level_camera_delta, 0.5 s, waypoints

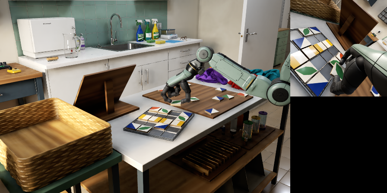R 136 433 1158, 0 100 0, -97 0 22, 26, tips 22 25 130, 22 85 131, 8 54 76, -14 52 68. Base. Camera 488, -1 32 95, 100 2 0

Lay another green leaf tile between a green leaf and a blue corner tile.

R492521480501528500484t500506498i501493497m500500500r500500500 B500500500
